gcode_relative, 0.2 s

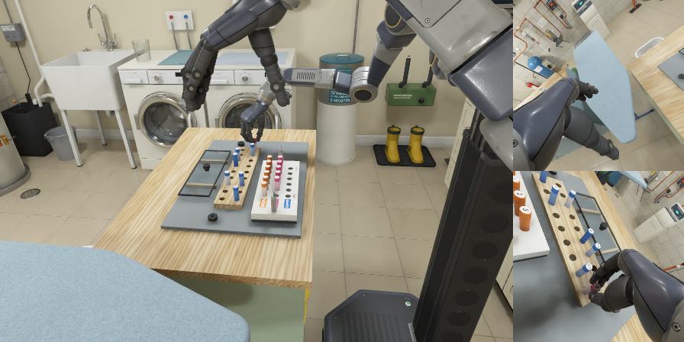R 527 -339 76, 0 0 -100, 77 63 0, 10, tips 15 33 125, 24 57 126, 7 59 126, -10 40 66, -22 39 59. L 420 361 471, 0 0 -100, -100 0 0, 96, tips 15 12 123, 21 -106 124, 4 -106 125, -13 -107 122, -28 -104 102. Base. Camera 321 816 627, 15 -85 -50, -99 -15 -5

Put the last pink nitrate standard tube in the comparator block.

T1 G91 G1 X0.0 Y0.0 Z0.0 A0.0 B0.0 C0.0 S0.0
T1 M100 (thumb) -0.1 5.0 -1.9
T1 M100 (index) -0.7 -0.1 -1.5
T1 M100 (middle) -1.0 -1.2 -1.1
T1 M100 (ring) 0.0 -0.1 -2.9
T1 M100 (little) 0.9 0.0 -2.1
